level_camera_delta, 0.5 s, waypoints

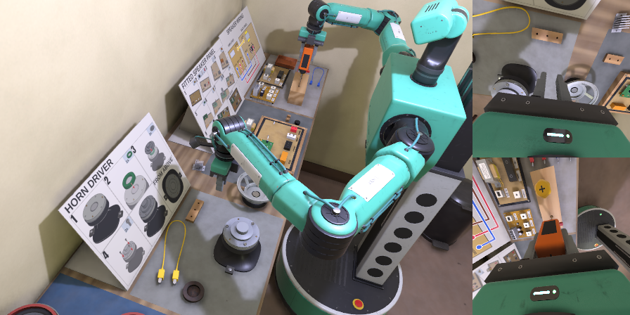R 404 727 1508, 1 100 1, 96 -1 -28, 42. L 53 808 767, -1 100 0, 31 0 95, 21. Base. Camera 950, 8 67 74, 99 -12 0

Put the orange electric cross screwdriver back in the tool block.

R500544500500500500490 L500500500500500500500
